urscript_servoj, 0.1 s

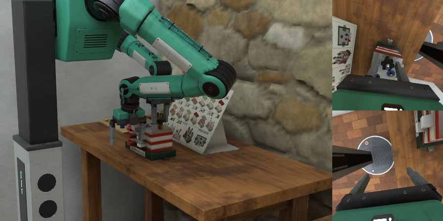R joints 48 32 -116 130 -153 73 22, 198 -66 946, -1 19 -98, 100 0 -1, 110. L joints 64 22 -105 109 58 -77 10, 399 23 978, 0 1 -100, -100 -9 0, 46. Torso joints 897. Base. Camera -639 -1700 1457, 51 83 -21, 85 -53 0
servoj([0.8316, 0.5605, -2.0307, 2.2720, -2.6723, 1.2657, 0.3850]) # right
rq_move(1) # right
servoj([1.1098, 0.3775, -1.8294, 1.9026, 1.0106, -1.3449, 0.1720]) # left
rq_move(149) # left
set_torso([0.897])
set_base([0.000, 0.000, 0.0000])

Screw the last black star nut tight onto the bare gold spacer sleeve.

servoj([0.8312, 0.5602, -2.0309, 2.2712, -2.6726, 1.2653, 0.3848]) # right
rq_move(0) # right
servoj([1.0279, 0.3981, -1.7394, 1.9086, 0.9606, -1.4093, 0.6519]) # left
set_base([0.000, 0.000, -0.0001])
